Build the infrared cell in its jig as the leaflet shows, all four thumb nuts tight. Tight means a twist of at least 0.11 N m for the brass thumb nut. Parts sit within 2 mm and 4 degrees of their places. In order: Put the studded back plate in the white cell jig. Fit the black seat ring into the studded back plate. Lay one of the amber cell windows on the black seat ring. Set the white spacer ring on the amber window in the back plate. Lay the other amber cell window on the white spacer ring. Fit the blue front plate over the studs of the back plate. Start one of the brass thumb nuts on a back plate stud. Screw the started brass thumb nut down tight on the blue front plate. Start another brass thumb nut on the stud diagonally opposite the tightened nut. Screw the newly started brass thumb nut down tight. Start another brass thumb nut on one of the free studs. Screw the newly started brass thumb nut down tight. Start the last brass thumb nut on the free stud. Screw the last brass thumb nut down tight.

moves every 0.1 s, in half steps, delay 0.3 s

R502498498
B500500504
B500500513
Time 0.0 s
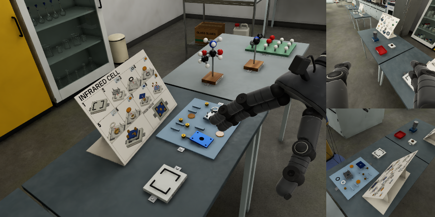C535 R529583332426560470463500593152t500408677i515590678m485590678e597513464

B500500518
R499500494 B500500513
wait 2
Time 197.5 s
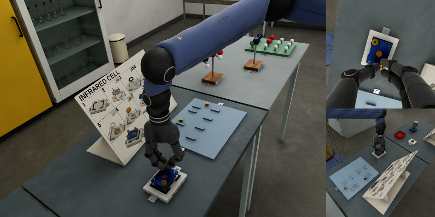C535 R485657397500600500405500532000t500487676i515509677m485511678e577550452

R498496502502398500500
R500496500502396500500i500499500
R500496500500396500500e499468478
R498498500500394500500
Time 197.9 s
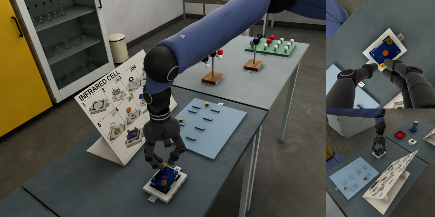C535 R485656399500600500404500473013t500482676i515518678m485517678e578543451

R496496501500394500500e502464473
R498498500500394500500
R496496499500392502500
R495496497500390502500e502460461
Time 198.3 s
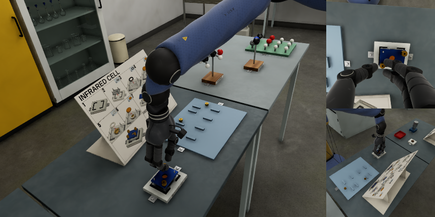C535 R485656399500600500460500408013t500482676i515517678m485517678e579533445

R497496496500390502500
R499496494502388502500
R499498494500386500500
R499498494500386500500e502468451
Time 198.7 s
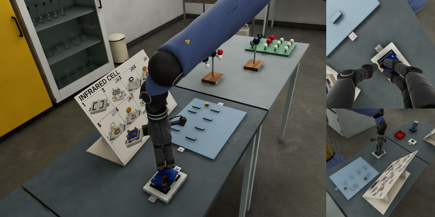C535 R483656399500600500539500408013t500482676i515517678m485517678e580523438

R499498494500384502500
R503496493500384502500
R503496493500390502500
R501496496500398500500
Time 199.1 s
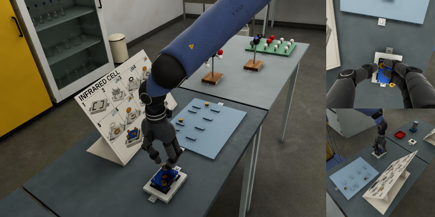C535 R483656398500600500591500459013t500482676i515517678m485517678e580517430

R503498495500402500500e499496476
R504498497500404502500e497504495
R505498497500404502500e496506503
R505498497500402500500e496508501
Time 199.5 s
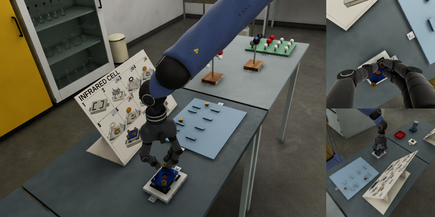C535 R483656397500600500592500540013t500482676i515517678m485517678e582510420

R505498497500402500500e498506500
R505498497500402500500e496508501
R506498499500404500500e496508503
R506502499500406500500e495512507
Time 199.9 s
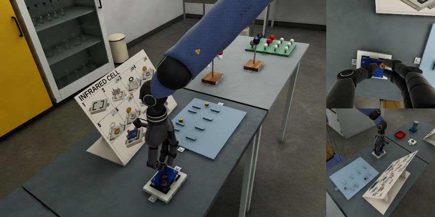C535 R484656397500600500542500591013t500482676i515517678m485517678e582509419

R504504501500412502500e494518518
R504506501500424502500e491524524
R504504499500444500500e492524522
R504502499502464500500e492520512
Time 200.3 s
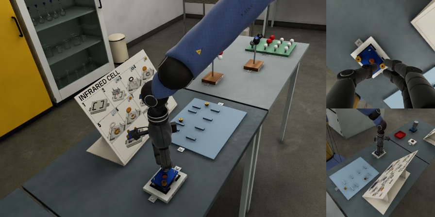C535 R484657397500600500471500596013t500482676i515517678m485517678e582509420

R502498500502482500500
hold
hold
hold
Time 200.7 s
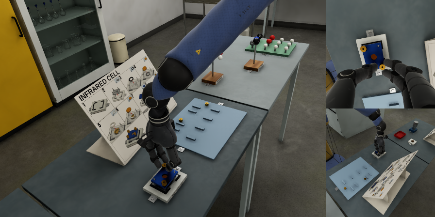C535 R485658397500600500432500573013t500482676i515517678m485517678e582512424

hold
Rt500504500i500496500m500496500
R502498498500502500500e495518513
R502496498500504500500t500504500i500495500m500496500e495518515
R502498498500510500500t500504500i500495500m500495500e496514509
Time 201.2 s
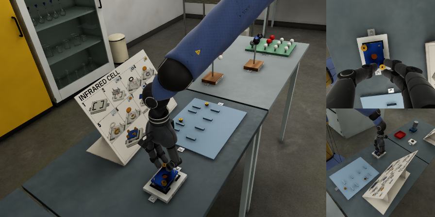C535 R485658397500600500431500573012t500482676i515517678m485516678e582512424

R500498498500532500500t500504500i500495500m500495500e494518511
R500498498500558500500t500502500i500495500m500495500
R499498496500582500500i500499499m500499499
R497498496500600500500t500504498i500498498m500497498
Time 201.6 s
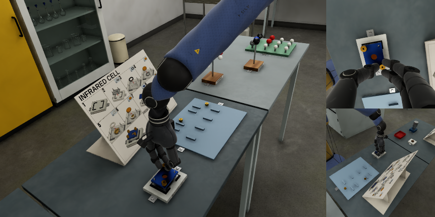C535 R485658397500600500440500580002t500487677i515512678m485512678e581514427

R498498498500608500500
R498498500500608500500t500504498i500497499m500495498
R498498500500608500500i500498500
R498498500500610500500
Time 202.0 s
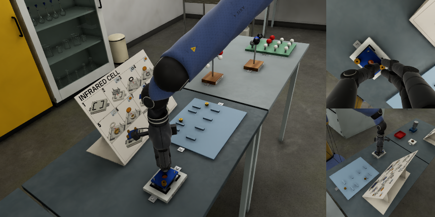C535 R484658397500600500496500600001t500487677i515510677m485512678e580519432

R498498500500610500500
R498498502500608500500
R498498502500608500500
R501498504500608500500
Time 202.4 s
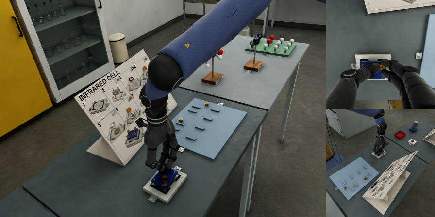C535 R483658397500600500577500563000t500487676i515509678m485511678e578531442

R501498504500606500500
R501498504500604500500e494540509
R502500502500604498500
R502498502500604498500
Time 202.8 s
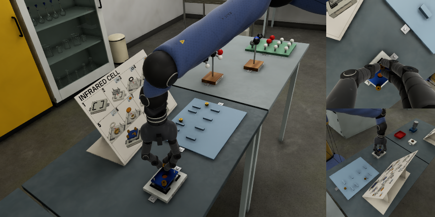C535 R483658398499600500600501498000t500488676i515509678m485511678e577539447

R504500501500602500500
R504500501500600500500
R504498501500600500500e497532505
R506500501500598500500
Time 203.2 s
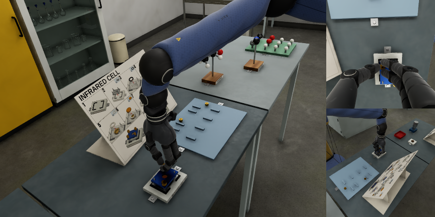C535 R483658399500600500570500428000t500488676i515509678m485512678e577547450

R506500499500598500500i500498499
R504500499500596500500
R504500499500594500500m500496499e495524497
R504498497500594500500e497512496
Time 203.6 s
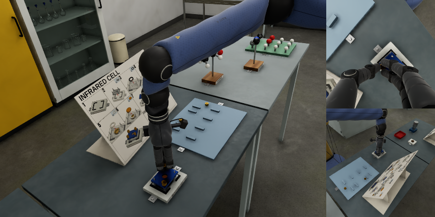C535 R484658399499600500503500400000t500489675i515509678m485512678e577554453

R504498497500596500500e497506495
R504500497500596498500e496504491
R503500495500594498500e499502494
R503500495500594500500e496502493
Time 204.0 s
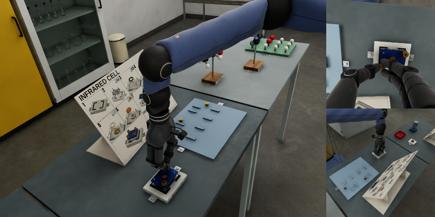C535 R485658399499600500436500423000t500489675i515509677m485512678e577558455

R502498498500596500500e496502493
R502498498500592500500e496498491
R502500498500580500500e498482490
R502498498500562500500e499466488
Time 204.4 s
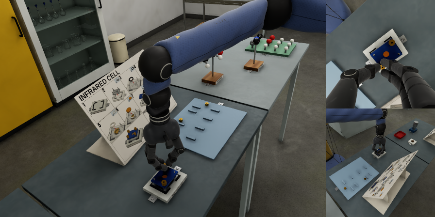C535 R485658398500600500401500483000t500489676i515508677m485512678e577558454

R502498500500534500500
hold
hold
Re498490492
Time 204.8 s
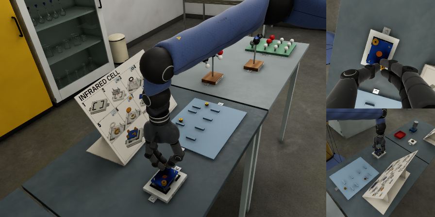C535 R485658397500600500407500536000t500489676i515507677m485511678e577554453

R502498502502494502500t500501500i500502501m500498499
R502494500502480502500t500498500i500506501m500502499e498464482
R502492502500464500500t500494501i500509502m500505500e501444477
R502490502500436500500t500494501i500510502m500506501e503442477
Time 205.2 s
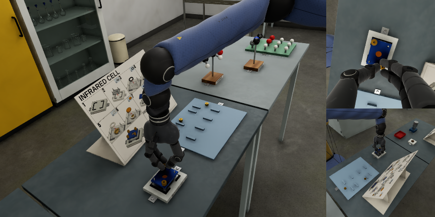C535 R485658397500600500407500537000t500488676i515507676m485510678e577552453

R502492502500412500500i500508502m500505501e501456477
R500492502500408500500e502466481
R500496502500414500500i500501500e501478484
R498496502500412502500
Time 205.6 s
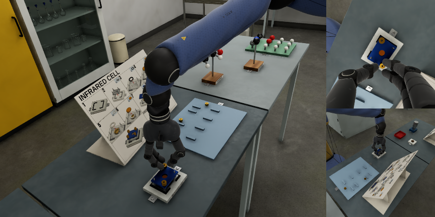C535 R485656398500600500400500493010t500483677i515516678m485515678e578539449

R496498499500406502500
R493496497502404500500
R493498495502402500500
R491498496500406500500
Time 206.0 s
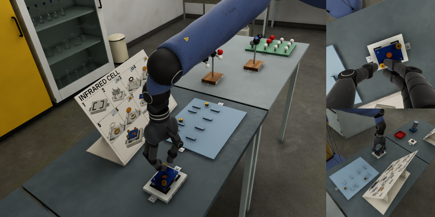C535 R485656399500600500421499439012t500482677i515517678m485517678e579534447

R493498495500414500500e495502485
R495498497500432502500e493514495
R498498498500452502500
R500500500500472500500
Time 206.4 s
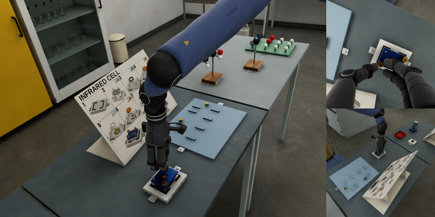C535 R483656398500600500480500402012t500482677i515517678m485517679e579528440

R502498498
hold
hold
hold
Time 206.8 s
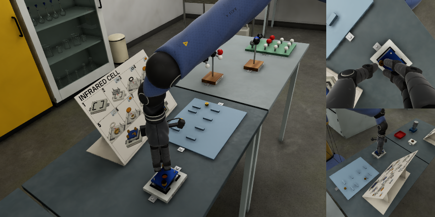C535 R482656398500600500512500401012t500482677i515517678m485517679e578528440

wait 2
Rt500505500i500495500m500494500
R502496498
R501496496t500506500i500494500m500494500
Rt500506500i500494500m500494500
R502498498t500505500i500494500
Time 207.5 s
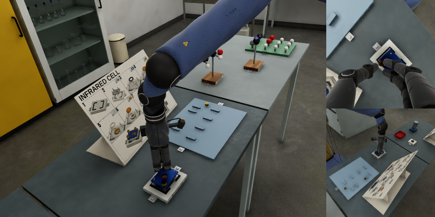C535 R482656398500600500511500401005t500485677i515514678m485513679e578528440

Rt500504498i500497498m500496498
Rt500506498i500494498m500494498
Rt500506498i500493498
Rt500506498i500493498m500495499
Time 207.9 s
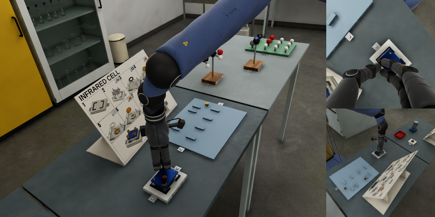C535 R482656398500600500511500401000t500491677i515510679m485507678e578528439

Rt500506497i500492497m500495498
Rm500494498
Rt500507496i500491496m500494497
Rt500508496m500494497
Rt500509496i500490496m500493497
Rm500493497
Rt500510495i500489495
Rt500511495i500488495m500492496
Rt500512494
Ri500487494m500491496
R502500500t500513494
R502504500t500514493i500486493m500490495
R502510500i500485493
R502514500502504502500t500515492m500489495
R502518500500514500500t500516492i500484493
R500518502500530500500i500483493
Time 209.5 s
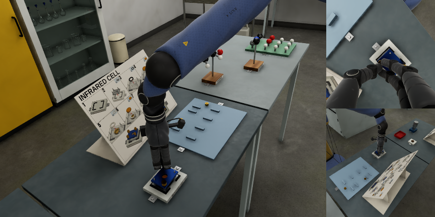C535 R482656398500600500511500401000t500494676i515510678m485504677e578528439

R500518502500546500500t500517491m500488494
R503518504500560500500i500482492
R503518504500566500500t500518490m500487493
R503518504502568500500e497536517
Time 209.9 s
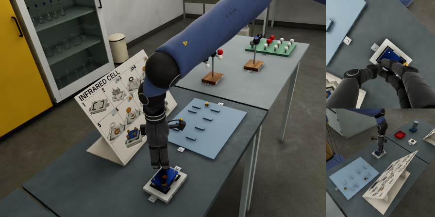C535 R482656398500600500495500400000t500494675i515510678m485503677e578530440

R505516503502570500500t500519489i500480491m500486493e497534515
R504516501502570500500e495540513
R505516503500570500500t500521489i500479491m500485493e495540515
R505516503500568500500e497534515
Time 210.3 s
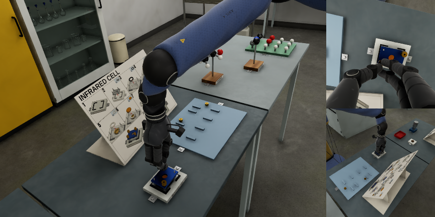C535 R483656399500600500444500417000t500494675i515510678m485503677e578537445

R505516503502566500500t500522488i500478490m500484492e496534511
R504516501502556500500e496520503
R502516502502542500500t500523487i500477489m500483491e497506495
R502516502502524502500e497504495
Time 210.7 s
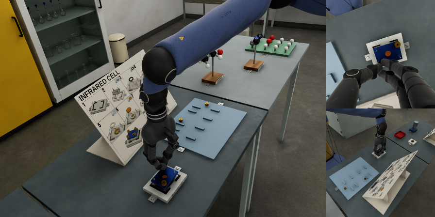C535 R483656399500600499414499449000t500494675i515510678m485503677e578541448

Rt500524486i500476488m500482490
hold
Rt500525485i500475488m500481490
hold
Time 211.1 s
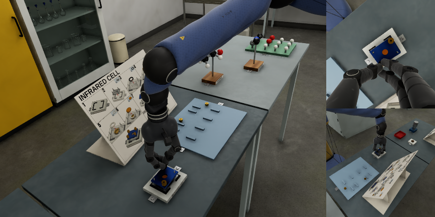C535 R484656399500600499404499471000t500495675i515510678m485503677e578541449

Rt500526484i500474487m500481489
R500516502502508500500
R502516502502534500500
R505516503502556500500e496518503
R505516503502554500500e497506496
R504516501502542500500e497508496
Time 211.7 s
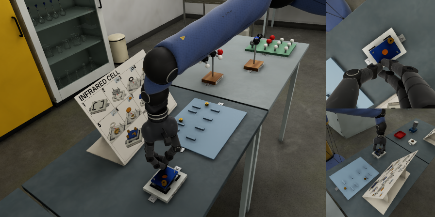C535 R484656399500600499404500473000t500494675i515510678m485502676e578541449

R502516502502524500500
R503516504502510500500
hold
hold
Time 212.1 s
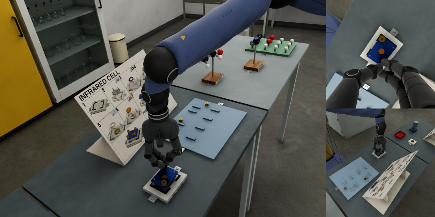C535 R484656399500600499400500509000t500495675i515510678m485502676e578541450

Rt500525485i500475488m500482490
R501514504t500515491i500484492m500491494
R501508504t500497498i500499497m500506499
R503498504t500486502i500508500m500516502
R503486504t500484503i500510500m500515502
R502472502i500511501
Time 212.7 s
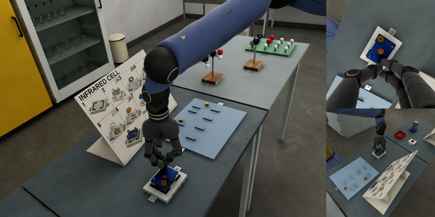C535 R484656399500600499401500510000t500494674i515510678m485503676e578541450

R506466499502496508500t500495501i500505501
R509468504501488516500i500501500
R514470519504472530500
R521472532507458542500e563458607
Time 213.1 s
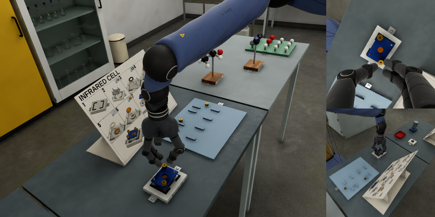C535 R484653400499600500401499511017t500479677i515519678m485518678e580538452

R533474550515446550500e581452620
R543474569526438554500e596452625
R555478586538436553500e600460618
R563484603547438547500e600468606
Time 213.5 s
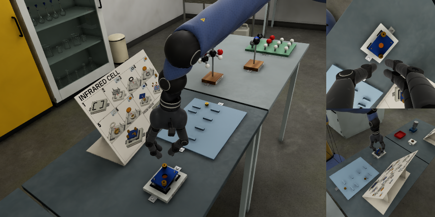C535 R487647405475597501404475486017t500479677i515520678m485519678e592528473

R563490613554440532500e592468585
R561496616557444510500e578464561
R559498616558446496500e568462543
R557500615559448490500e567460537
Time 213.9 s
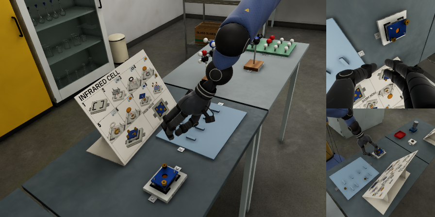C535 R498643426440579507436457436017t500479677i515519678m485519678e613519495

R560498618560448485500e563462530
R560498618559448481500e563462526
R557498615554448474500e559462520
R555500613549446463500e549462510
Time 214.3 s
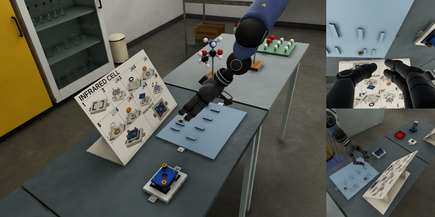C535 R509643449436576514465487407017t500479677i515519678m485519678e625512501

R548508602539442451500e533466499
R539522586526438437500e501476484
R524530566512436432500e476512493
R511536545500438434500e457556509
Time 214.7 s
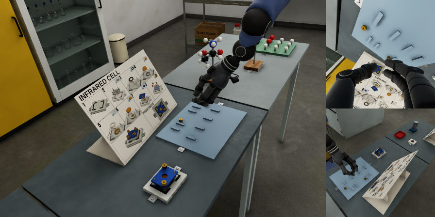C535 R522643475443580520507529405017t500479677i515519678m485519678e638503506

R506540527490448445500e442574506
R502542512486464454500e432580498
R500532500489480468500e442572498
R499520494495492485500e466552503
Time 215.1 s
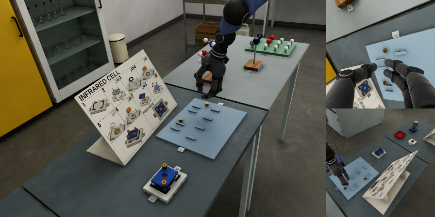C535 R528650490477597510562523425017t500479677i515519678m485519678e636504506

R501508494e485532505
Re493518504
hold
hold
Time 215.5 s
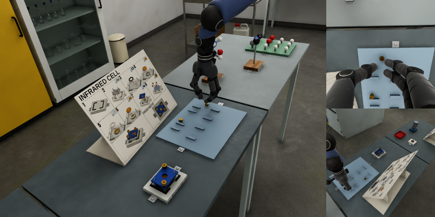C535 R529658492499600500578500437017t500479677i515519678m485519678e627518506

hold
hold
hold
hold
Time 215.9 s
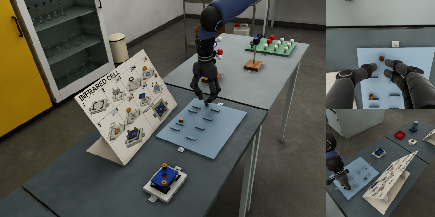C535 R529658492499600500577501437017t500479677i515519678m485519678e627518506

R502500498e497518507
R504504499e499528513
R507512503500500498500e502540520
R509520502e503550526
R506526501e501550522
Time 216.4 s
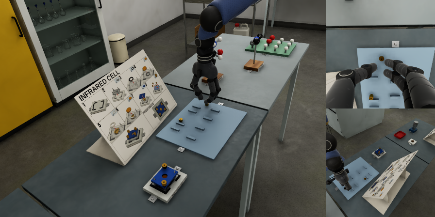C535 R529659492499600500577501437017t500479677i515519678m485519678e627520508

R504524499e497542515
R502516498e499536513
R502508498e500528510
Re499518506
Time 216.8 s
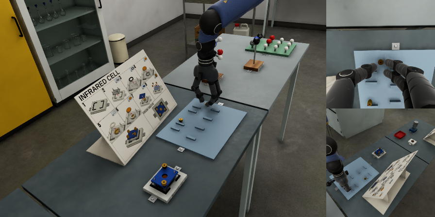C535 R531663493500600500577500437017t500479677i515519678m485519678e628527512

hold
hold
hold
hold
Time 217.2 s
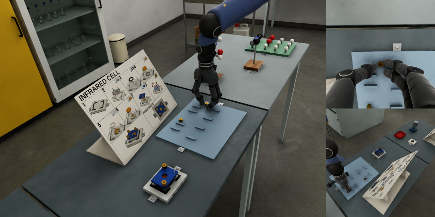C535 R531666493500600500577500437017t500479677i515519678m485519678e628532514

hold
R499496496
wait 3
Rt500505500i500495500m500496500
hold
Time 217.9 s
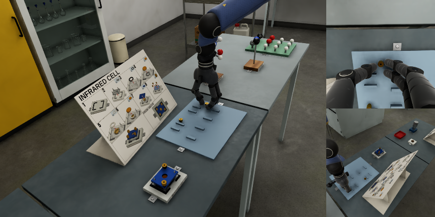C535 R530666493500600500577500437017t500479677i515519678m485519678e628532514

Rt500505500m500496500
Rt500505500i500495500m500495500
Rt500499500i500501500
Rt500499500m500495500
Ri500501499m500495500
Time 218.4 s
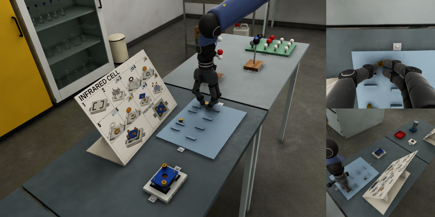C535 R531666493500600500577500437010t500483677i515516678m485515678e628532514

Rm500495500
Rt500503499i500497500m500500499
Rt500506498i500495499m500499499
R501496496
